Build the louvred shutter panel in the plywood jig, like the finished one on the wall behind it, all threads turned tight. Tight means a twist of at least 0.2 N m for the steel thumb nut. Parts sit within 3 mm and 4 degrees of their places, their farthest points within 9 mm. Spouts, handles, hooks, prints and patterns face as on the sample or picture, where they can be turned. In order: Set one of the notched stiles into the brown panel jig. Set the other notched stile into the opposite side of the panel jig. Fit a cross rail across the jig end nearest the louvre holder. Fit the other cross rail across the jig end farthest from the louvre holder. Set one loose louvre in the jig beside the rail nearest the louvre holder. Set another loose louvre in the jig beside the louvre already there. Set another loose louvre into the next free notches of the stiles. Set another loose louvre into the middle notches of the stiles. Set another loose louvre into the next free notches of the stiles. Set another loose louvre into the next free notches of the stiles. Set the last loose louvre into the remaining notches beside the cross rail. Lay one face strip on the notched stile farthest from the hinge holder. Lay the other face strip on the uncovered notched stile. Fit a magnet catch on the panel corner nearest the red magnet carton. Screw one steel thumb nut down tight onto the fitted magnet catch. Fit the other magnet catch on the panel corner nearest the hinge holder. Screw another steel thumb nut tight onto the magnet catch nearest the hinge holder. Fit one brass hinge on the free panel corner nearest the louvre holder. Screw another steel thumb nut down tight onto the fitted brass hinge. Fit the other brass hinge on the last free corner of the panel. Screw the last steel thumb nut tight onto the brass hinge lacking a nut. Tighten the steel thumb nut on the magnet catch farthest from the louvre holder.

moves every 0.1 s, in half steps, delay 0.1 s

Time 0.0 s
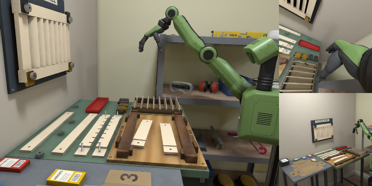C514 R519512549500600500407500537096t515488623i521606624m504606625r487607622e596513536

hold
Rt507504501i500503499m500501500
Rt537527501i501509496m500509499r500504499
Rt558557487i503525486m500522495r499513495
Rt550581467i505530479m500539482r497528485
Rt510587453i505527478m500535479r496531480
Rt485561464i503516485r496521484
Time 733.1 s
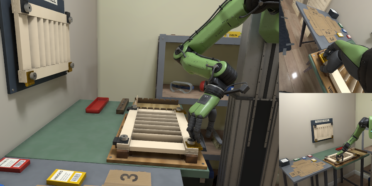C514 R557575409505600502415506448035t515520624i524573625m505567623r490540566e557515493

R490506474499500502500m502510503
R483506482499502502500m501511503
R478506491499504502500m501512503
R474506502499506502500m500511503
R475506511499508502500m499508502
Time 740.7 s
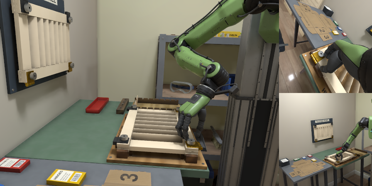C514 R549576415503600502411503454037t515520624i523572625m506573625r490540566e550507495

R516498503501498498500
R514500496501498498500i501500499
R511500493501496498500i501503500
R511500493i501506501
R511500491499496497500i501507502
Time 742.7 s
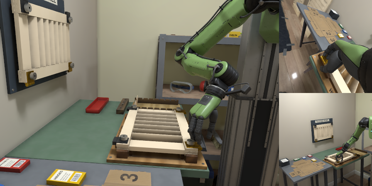C514 R557575407505600502415506448036t515520624i524574626m506568624r490540566e558516492

R491506489500502500500m501514503
R489506488m501515504
R487506489m501517504
R485504493499502502500m500518504
R484506499m500518503
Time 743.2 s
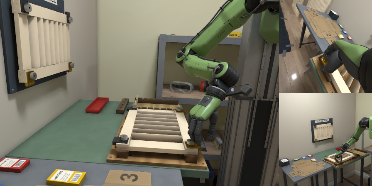C514 R555575404505600501415505448035t515520624i524574626m507568625r490540566e558518490

R487504502500502500500m499507500
R490500505499504502500m499494498
R492498506m499489498
R490500505499504502500m499490498
R490500505m500492499
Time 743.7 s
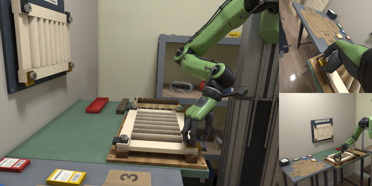C514 R552576405503600501413503451042t515520624i524574626m507581627r490540566e556516489

R493500510m500492498
R496498513500502500500m500492498
R496498513m499492498
R496500511500502500500
R496500511m499492499
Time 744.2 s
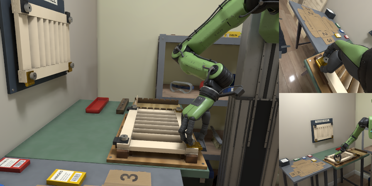C514 R550576407503600500412502452039t515520624i524574626m507576626r490540566e554514491

R496500511502502501500
R498498512m500494499
R498498514500502500500i499497499
R498498512i499495499m500499499
R498500512m500503500
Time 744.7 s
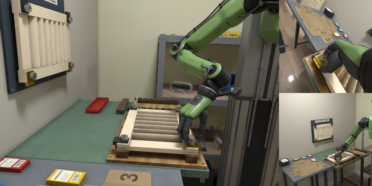C514 R548576410502600501411502454037t515520624i524577626m506568625r490540566e552511492

R498500512i499494499m500505501
R502500513i499493499
R506498513i499492499
R510498509501500498500
R510498507
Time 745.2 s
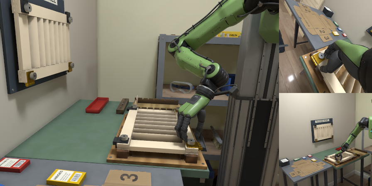C514 R548576413502600501411502454038t515520624i523575625m506573625r490540566e550507494

R510498507i500493499
R510498507501498498500
R513498504i500492499
R515498500501498498500i501499500
R513500498501498498500i501501500
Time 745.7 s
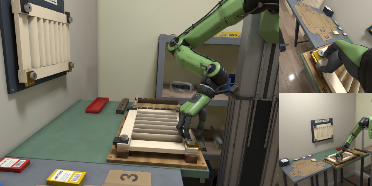C514 R550576415503600501411504454035t515520624i523569625m506573625r490540566e550507495

R512500495501498498500i501503500
R514500494501496498500i501503501
R515500492i502502501
R514500488499496497500i502501501
R501500498500500500500i503500500
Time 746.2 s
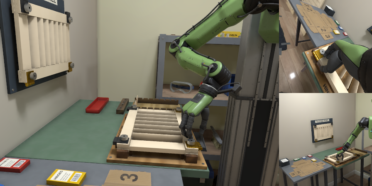C514 R552576416504600503412505453037t515521624i522573625m506573625r490540566e552508496

R500502500500498500500i503500500
R503502499i503500500
R505500497i502501500
hold
hold
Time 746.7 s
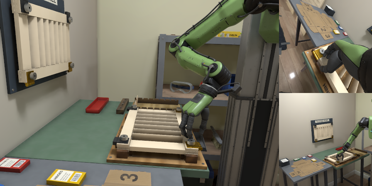C514 R552576416504600503412505453037t515521624i524573625m506573625r490540566e551507496

R504500501498500499500
R502500507
R500500506500500500500
R497502503i499500500
R482502496499504504500i498500500
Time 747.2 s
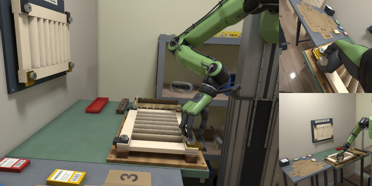C514 R552576417505600502412505453038t515521624i525573625m506573625r490540566e550506497

R466502487498504506500
R466502474496502505500
R476500463496502505500
R493498458499500504500
R507498458500498500500
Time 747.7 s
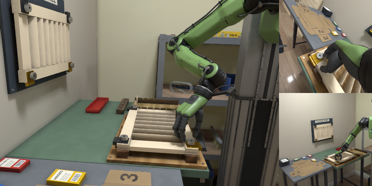C514 R546577412501600500411501455038t515521624i524574625m506573625r490540566e549507493

R509498473
hold
hold
hold
R500500500
